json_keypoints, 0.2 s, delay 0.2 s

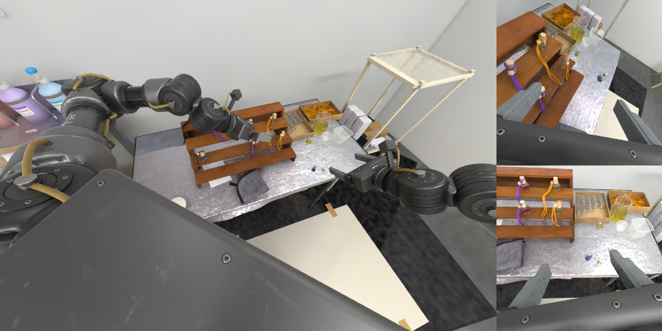R 537 -113 255, 59 53 -61, 77 -60 22, 89. L 524 203 276, 65 -44 -62, -45 -88 16, 110. Camera 115 32 697, 51 26 -82, 45 -89 0
{"right": {"points": [465.9, -175.9, 328.6, 495.0, -79.9, 243.0, 578.5, -145.7, 267.2]}, "left": {"points": [446.3, 256.7, 350.0, 494.8, 146.3, 285.9, 553.5, 260.5, 265.6]}}

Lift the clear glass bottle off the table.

{"right": {"points": [469.4, -137.0, 256.1, 532.2, -51.5, 183.3, 584.2, -126.9, 198.9]}, "left": {"points": [446.2, 256.6, 350.0, 494.6, 146.2, 286.0, 553.4, 260.3, 265.7]}}
